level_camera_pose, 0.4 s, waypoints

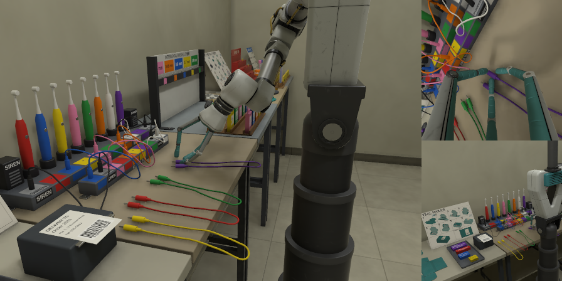R -96 372 965, -60 79 12, 77 61 -15, 21, tips 0 -17 199, 15 9 199, -15 8 199. Base. Camera 391, 0 31 95, 100 1 0
R476593491440579512577561485021t500500500i500500500m500500500 B500500500

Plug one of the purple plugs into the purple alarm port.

R476594491440579512577561485022i501500500
